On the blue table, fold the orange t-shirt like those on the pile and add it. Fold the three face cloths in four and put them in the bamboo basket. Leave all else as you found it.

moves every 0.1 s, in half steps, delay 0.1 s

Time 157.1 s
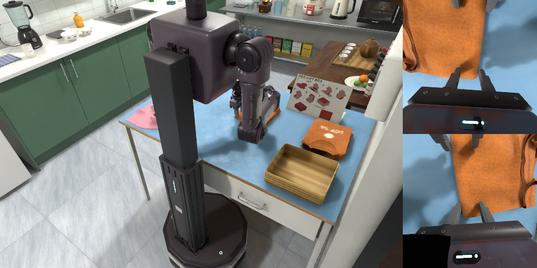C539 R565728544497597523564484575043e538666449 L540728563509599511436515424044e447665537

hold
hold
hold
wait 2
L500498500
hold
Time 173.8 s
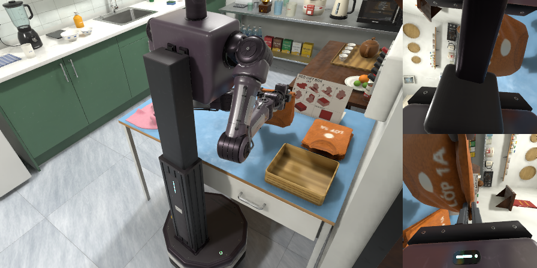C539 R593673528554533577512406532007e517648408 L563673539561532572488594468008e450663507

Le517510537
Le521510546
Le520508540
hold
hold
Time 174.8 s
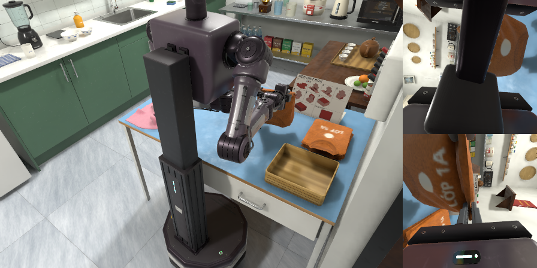C539 R593673528554533577512406532007e517648408 L563673539561532572488594468008e454665516

B498483488
B497471480
L505500489502500501500 B496461473
B495454467
B494449463
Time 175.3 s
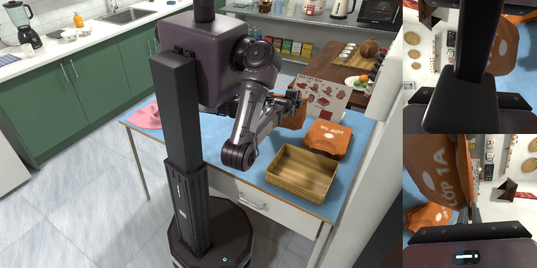C539 R608673506560533572514406531007e522647393 L579673520567532567486594469008e469665505

B494447462
B494448463
B494453465
B495459470
B497467476
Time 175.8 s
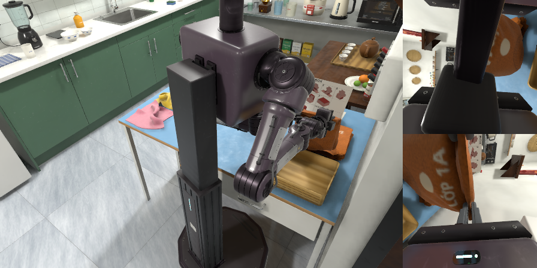C539 R628674468569533564519406529007e528648368 L601674485575532557481594472008e490665486

B498477484
B499489492
hold
hold
hold
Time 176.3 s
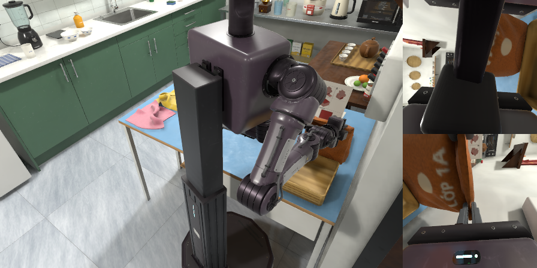C539 R631673460571533562519406528007e529648362 L605673478577532555481594472008e494665482

hold
hold
hold
hold
hold
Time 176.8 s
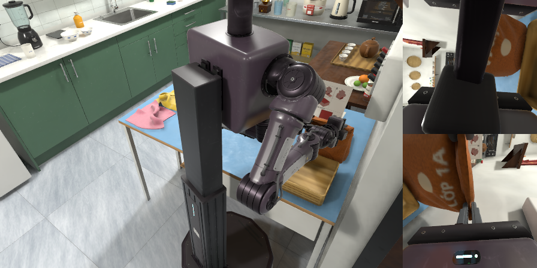C539 R632674459571533562519406528007e529648362 L606673477577532555481594472008e495665481

R496498502 L496498502
hold
hold
hold
hold
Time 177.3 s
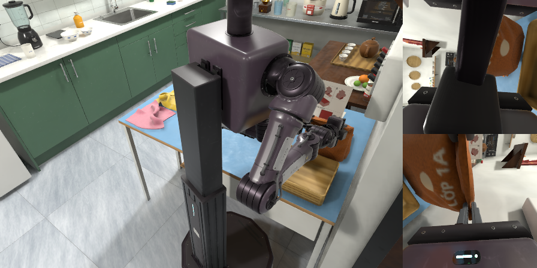C539 R632674459571533562519406528007e529648362 L606673477577532555481594472008e495665481

hold
hold
hold
hold
hold
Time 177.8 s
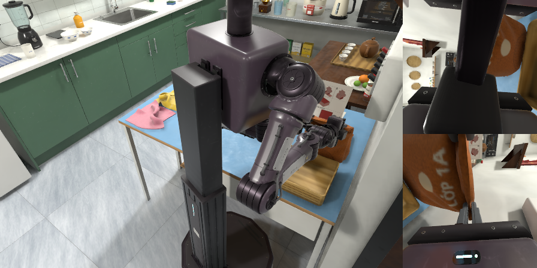C539 R632674459572533562519406528007e529648362 L606673477577532555481594472008e495665481

hold
hold
hold
hold
hold
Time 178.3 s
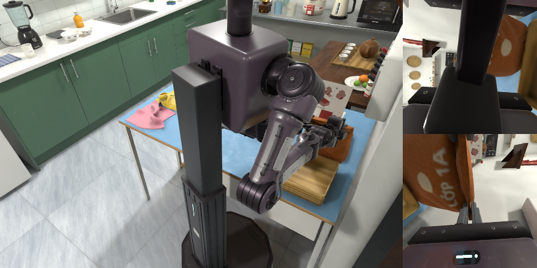C539 R632674459572533562519406528007e529648362 L606673477577532555481594472008e495665481

hold
hold
hold
hold
hold
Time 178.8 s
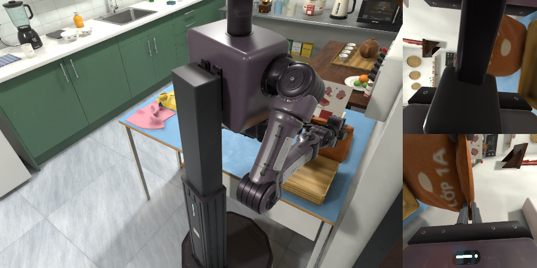C539 R632674459572533562519406528007e529648362 L606673477577532555481594472008e495665481

hold
hold
hold
hold
hold
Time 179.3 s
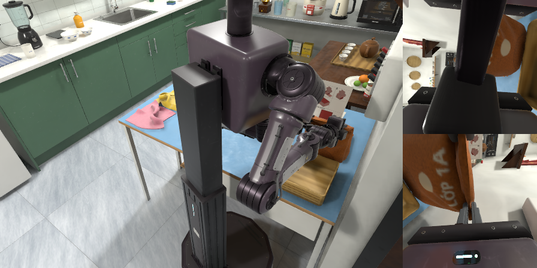C539 R632674459571533562519406528007e529648362 L606673477577532555481594472008e495665481

hold
hold
hold
hold
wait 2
R497504508500498500500 L489504498500496500500
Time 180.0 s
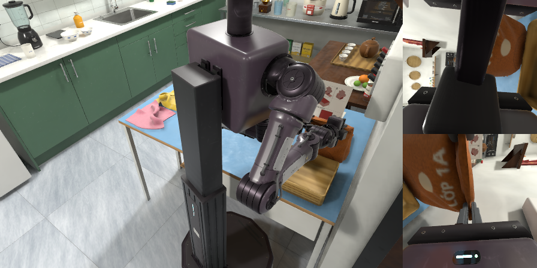C539 R632674459571533562519406528007e529648362 L606673477577532555481594472008e495665481

R497510517499496502500 L482512496499494502500e487496475
R499518521498494503500 L480520497500492504500e488494474
R501526522498492503500 L486526500500490504500e504496486
R505534519498494503500 L495534509495494504500e503498492
R508536517495498504500 L507536516493498503500
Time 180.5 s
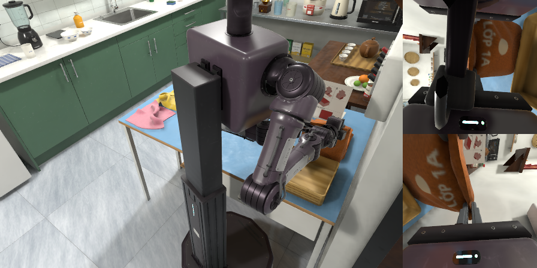C539 R632679464567536565520407530007e534651364 L603679477572535560480593470008e494664477

R512522522491500506500 L513522525491500506500
R518504525489500507500 L516504531489500507500
R522494533486500508500 L520494536488500509500
R525494536486500508500 L525492539488500509500
R527494540488500509500 L526494542486500508500e527504521
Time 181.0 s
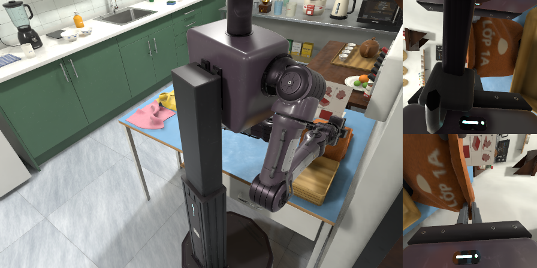C539 R637683470564545562525411538007e540656369 L607683484569544557474589462008e496664478

R526494537488500509500 L526494542486500508500e531504526
R524496538488500509500 L526496542488500509500e531502526
R523498535488500509500 L524498538489502507500e529500522
R524500534489500507500 L524500538489500507500e526500519
R523502535489500507500 L524500538489500507500e529498522
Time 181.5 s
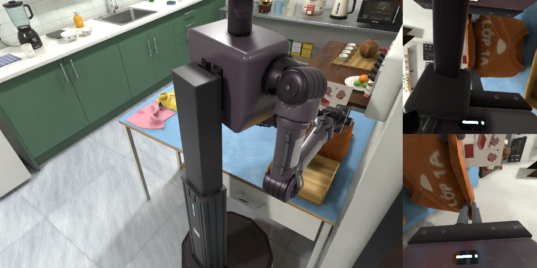C539 R645682481559558555533420549007e554664385 L616682496565557550467581451008e505665485

R523502535490500508500 L524502538489500507500e527498524
R522504533490500508500 L521504539489500507500
R522506533490500505500 L522506537491500506500
R521508534492498505500 L523508535492500505500
R521512531492500505500 L521512534492500505500e519496523
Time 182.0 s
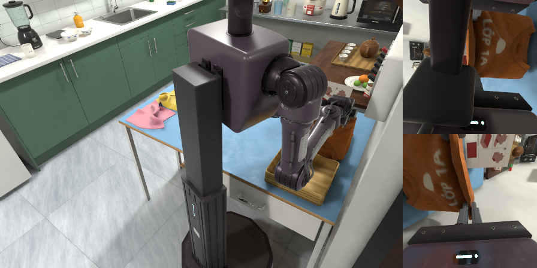C539 R652684491555567550538427557007e565666397 L624684506561566544462573443008e511664489

R519514530492500505500 L519514533492500505500e517498534
R518514528492500505500 L516514531492500505500e513498525
R514512523495500504500 L513514525493500503500
R508508514496500502500 L509510515496502502500
R505506508 L504506509
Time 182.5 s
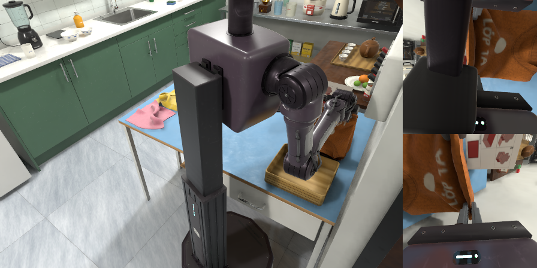C539 R657688499551573546541432561007e573665404 L629688514558571540459568439008e515663494

R502502504 L500500504498500499500
hold
hold
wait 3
L496498502
hold
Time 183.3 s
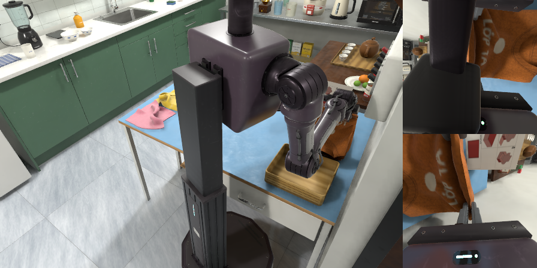C539 R658689499551573546541433561007e573664405 L630689515558572539459567438008e514663493

hold
hold
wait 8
R501502506499500502500 L501502506499500502500
R507508511496500502500 L507508511
R515516518496500502500 L513516520496500502500
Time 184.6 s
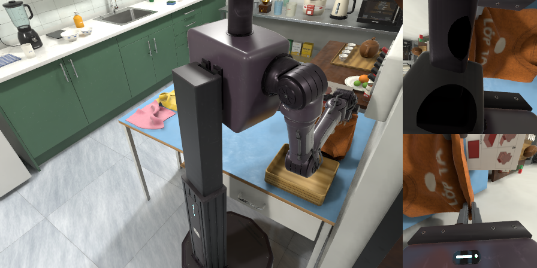C539 R659690500550574545542434562007e574664407 L631690517557572539458566438008e515663493

R517520522495500504500 L518520525495500504500e516496508
R518524525495500504500 L518522528495500504500e517494518
R516526527495500504500 L517526529495500504500e519494512
R516528524493500503500 L518528528493500503500e518494509
R516528524493498503500 L518528525493500503500e519492514
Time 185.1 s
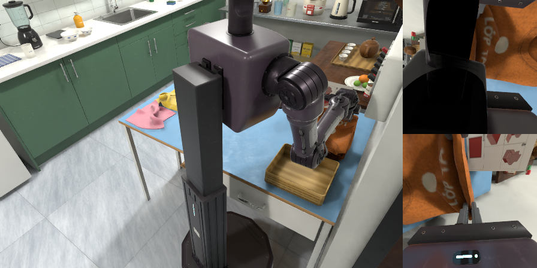C539 R664697507547578541544439565007e580662415 L637697524555576535456562435008e520662496

R517528522492498505500 L516530524492500505500e522490518
R515530521490500508500 L516532524490500505500e524490517
R513534520490500508500 L514534523489502507500e527488517
R513536520490500508500 L514536523489502507500e528486515
R513536517490500508500 L512536522489500507500e532486517
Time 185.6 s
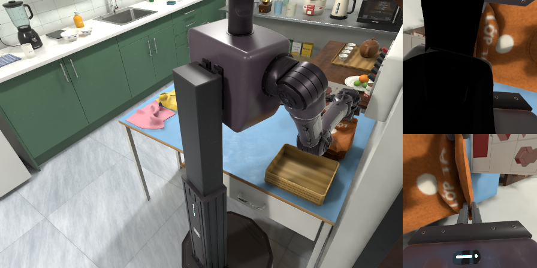C539 R669707514541584535548448570007e588656425 L642707531550582528452553430008e525659501

R511536516490500505500 L512536519489500507500e534484517
R509536515489500507500 L510536518489500507500
R509536512488500509500 L509538515489500507500
R506532509490500508500 L507534511489500507500
R504526505491500506500 L505526508490500505500
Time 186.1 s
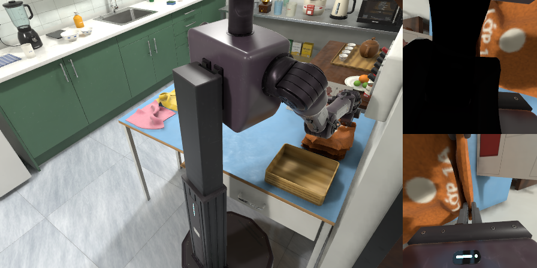C539 R673718518534590526551459575007e596646436 L645718536544588519449542425008e534655503

R501518503492500505500 L501518506492500505500
R498512499 L498514503495500504500
R498508496497500501500
R498504496
hold
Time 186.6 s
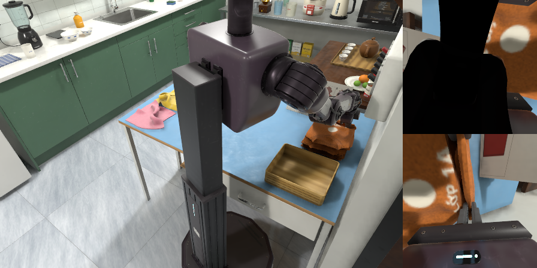C539 R673721519532592523552463577007e599639442 L646720537542589516448538423008e537652504

hold
hold
L497504501
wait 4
R499500497500500500508 L499502502500500500508
R500496500500500500521 L501498506499500502521
R502492504 L502494508
R504490505 L504490509500500500500
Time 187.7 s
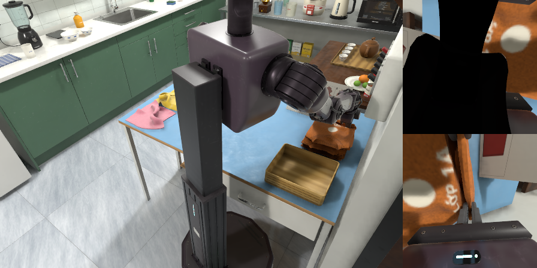C539 R673720519532592523552463577007e600638443 L647720537541590515448537423008e538651505

R502488504 L503490507
R499486502 L501488503
R496490500
R497492498 L499494502
L499498502
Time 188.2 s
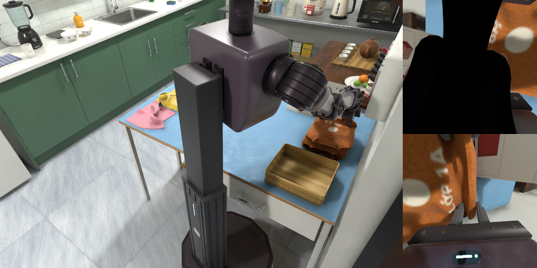C539 R675719521532592523552463577028e601635445 L648718539541590515448537423029e539651505

hold
R495496497
hold
hold
hold
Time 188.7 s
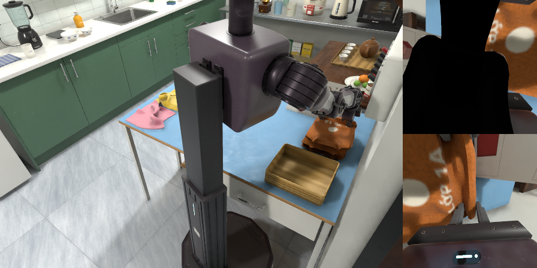C539 R675718522532592523552463577028e601635445 L648718539541590515448537423029e539651505

hold
R497492498 L499492502
R498486499 L500486504
R499476502 L501480506
R499472502 L501474506
R499462502 L500464504
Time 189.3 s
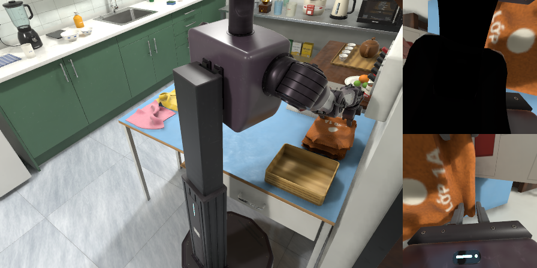C539 R676715523532592523552463577028e601634445 L649715540541590515448537423029e539651506

R496454495 L499456502
R490446486 L493448493
R485440479 L485442482
R479440469 L477440469
R473442460 L472442462
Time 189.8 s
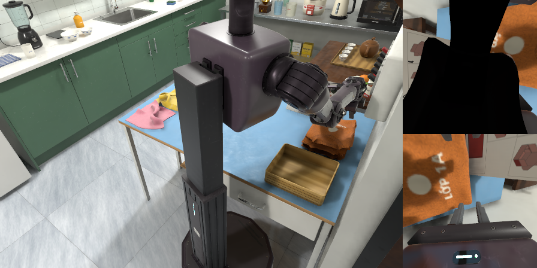C539 R674702520532592523552463577028e597645436 L647702538542590515448537423029e535654505

R467448454 L469450455
R466456453 L468458452
R469468455 L468468457
R475480461 L472478462
R480488471 L479488473
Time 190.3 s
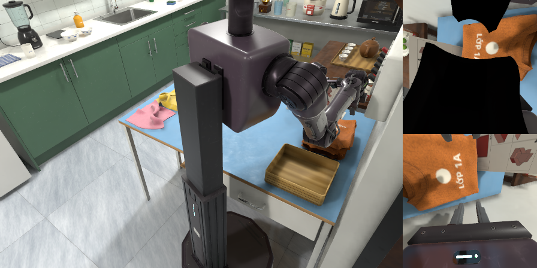C539 R667691509532592523552462577028e591653427 L640691527542590515448537423029e529658503

R485494482 L487494483
L494496491
R497500498
R498498499
hold
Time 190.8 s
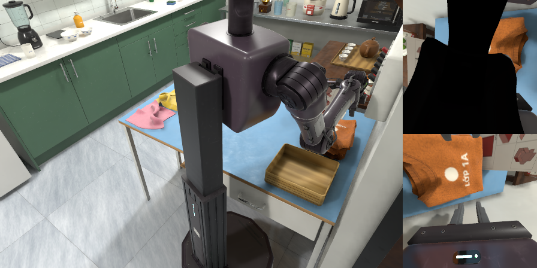C539 R664689505532592523552463577028e589656424 L637689523541590515448537423029e526659503

hold
B498503501
B495508504
B492514507
B488519509
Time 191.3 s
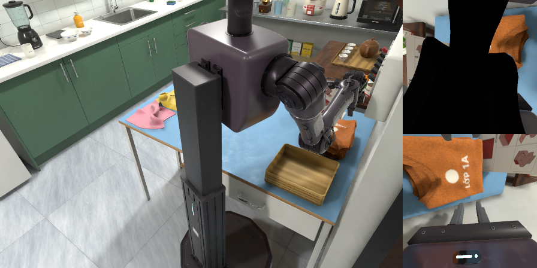C539 R660689508531592523551463577028e586656426 L633689525541590516449537423029e522659505

B485525512
B481530514
B478535516
B476539519
B473543521
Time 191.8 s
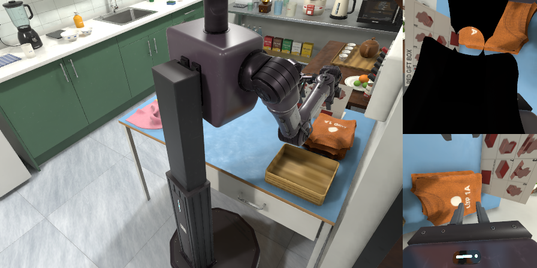C539 R637689524530592525547463580028e567656438 L609689540540590518453537420029e499659513

B470547523
B468550524
B467553526
B465556527
B463558528
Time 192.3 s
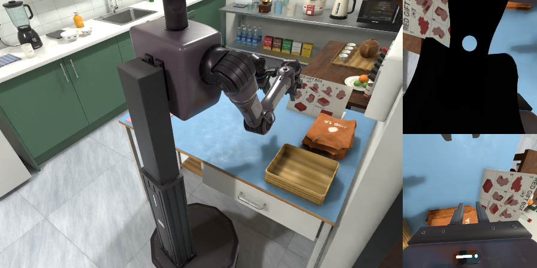C539 R602689546528592527540463584028e543656452 L572689559538590521460537416029e470659522

B462559528
B462560529
B461561529
B461560529
B462559529
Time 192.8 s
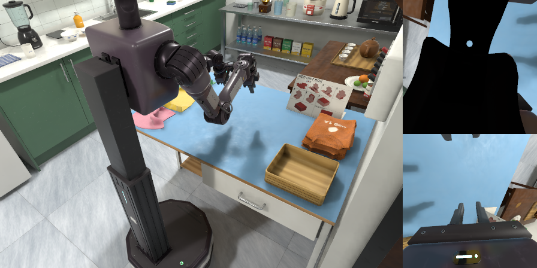C539 R547689571525592530529463588028e497656473 L516689581536590526471537412029e415659532

B463559529
B464557527
B465555526
B467552525
B469549524
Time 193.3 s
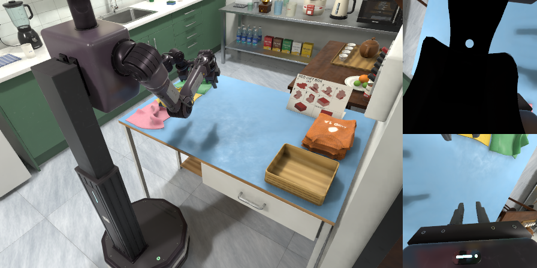C539 R499689588521592533520463591028e460656485 L467689595533590529480537409029e372659535

B471545522
B473542520
B477538518
B480533516
B483528514
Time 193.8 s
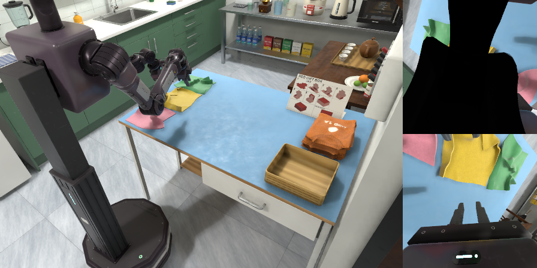C539 R463689596519592534513463592028e432656491 L431689601531590532487537408029e341659534

B486523511
B489517508
B493511505
B496506503
hold
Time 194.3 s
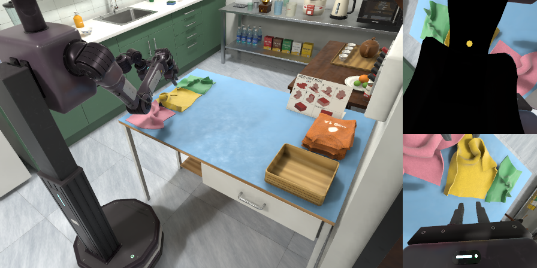C539 R450689599518592535510463592028e421656492 L417689602530590533490537408029e329659533

hold
hold
hold
hold
R491504488497498501500 L487504490499504502500
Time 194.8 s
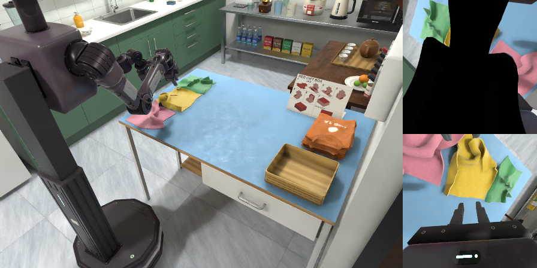C539 R450689599518592535510463592028e421656492 L418689602530590533490537408029e329659533

R485514474494494501503 L478514482497508505500
R478522463492492502500 L468524476495512509500
R475528454489490503500 L462528470493514512503
R472532447488490504500 L457532464492518514500
R468536445488488504500 L452536463492518514505
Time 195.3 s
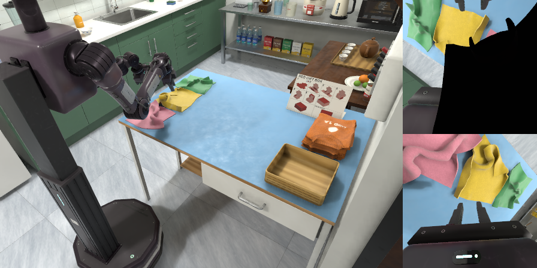C539 R445696588513595528504471596031e417660486 L409696595525594524475530408029e324662528

R466538441485488505500 L449538461492518514500
R467536442485488505504 L451538461492518514507
R467536442486488503500 L451538461490520513500
R467538442486488503500 L451538461489520514500
R467538442485488505500 L453536462491518515500
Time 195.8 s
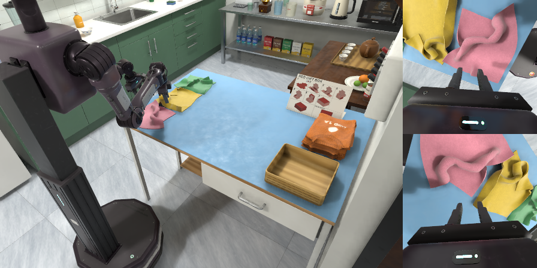C539 R436707573507598517493484598035e412664476 L396707585516598512456518412036e318664520

R469536443485488505503 L453536462492518514503
R469536443486488503500 L451538461492518514500
R467536442486488503500 L450538462492518514500
R472532450488488504500 L459530468493516512500
R478526460491492504500 L467524473494514510500
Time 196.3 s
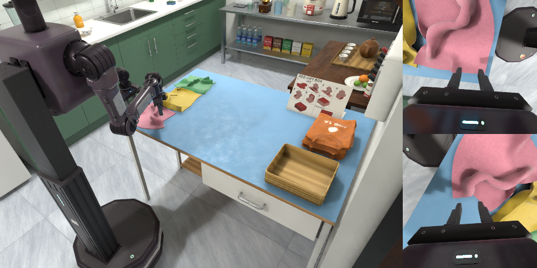C539 R427717558501600504482496598038e407665468 L384717575505600503440505420039e312666515

R483518471492494502500 L475518480495510509500
R489510479494496501503 L482512487497506505500
R495506490497498501500 L491506492
hold
R498498499 L498498499500500500500
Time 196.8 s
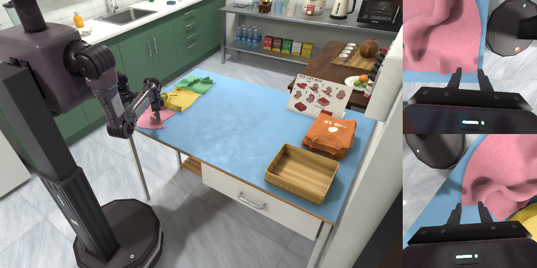C539 R425720553500600500479500598041e406666465 L380720572500600500436500423039e310666513

L500498500
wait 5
L499500497
hold
hold
hold
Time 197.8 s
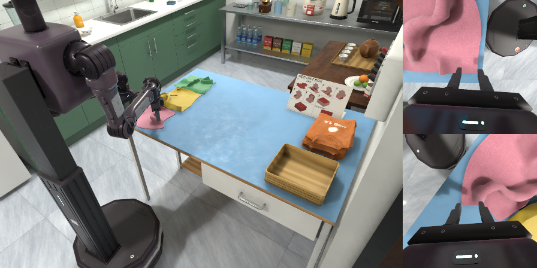C539 R425720553500600500479500598041e406666465 L380720572500600500436500423039e310666514

R503510499500502500496 L497510501500498500500
R506522499500504500500 L496522502500496500500
R507532497500504500500 L496532502500496500500
R504538498500504500500 L497536501500496500500
R502538497 L498538499
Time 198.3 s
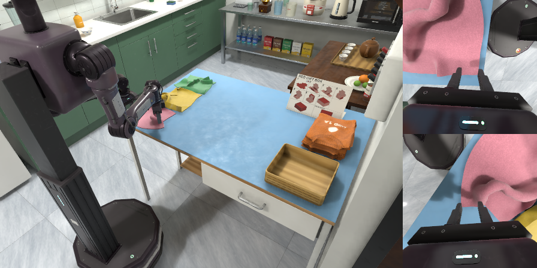C539 R426727553500600500482500598037e408666466 L379727573500600500438500422039e310666514

R501534498 L498534499
R500526500 L498526499
R498518499 L498518499
R499510497 L498510499
hold
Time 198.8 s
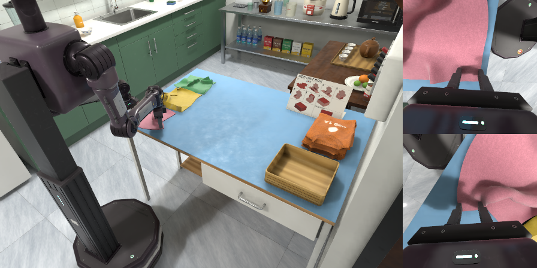C539 R426733554500600500482500598037e409665466 L379733573500600500438500421039e310666515

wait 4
L500502500
R499506497
R499504497500500500496 L498502499500500500496
L500502500
R499504497497500501490 L502502501500500500490
R498504499497500501490 L502502501500500500490
